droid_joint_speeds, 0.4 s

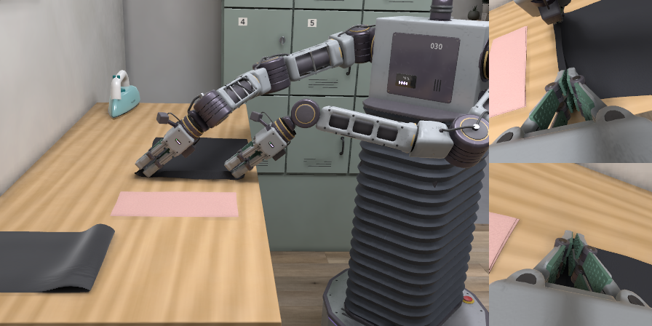R joints 74 24 -73 49 26 -73 -102, 865 -368 911, 51 -54 -67, -73 -69 -1, 6. L joints 60 4 -64 73 -136 51 14, 707 -199 911, 51 -56 -65, -74 -68 0, 3. Torso joints 303. Camera 1660 709 1379, -70 -64 -33, -68 73 2

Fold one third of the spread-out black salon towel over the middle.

[0.03, 0.34, 0.12, 0.53, 0.07, -0.21, 0.02, 0.95, 0.14, -0.04, -0.03, 0.22, -0.12, 0.30, 0.21, 1.00, 0.001]
